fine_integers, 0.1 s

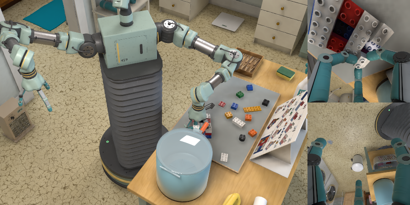R 320 -478 339, 0 0 -100, 0 100 0, 142, tips 0 -82 147, 71 41 147, -71 41 147. L 456 241 48, 4 -1 -100, 74 68 3, 25, tips 0 26 132, 9 -6 132, -21 -13 132. Base. Camera 1474 -262 1426, -66 18 -73, 28 96 -1
32042,-47783,33915,-19,-31403,-63,14210,0,-8183,14668,7073,4073,14675,-7075,4073,14674,45585,24068,4776,12482,28409,165,2538,0,2609,13201,932,-628,13158,-2077,-1345,13170,0,0,0

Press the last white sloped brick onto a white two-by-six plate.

32106,-47763,33911,-17,-31402,-44,14210,0,-8180,14669,7073,4070,14675,-7073,4070,14675,45615,23967,5804,12428,28449,169,2851,0,2865,13202,1132,-779,13159,-2277,-1492,13172,28,-2,-3
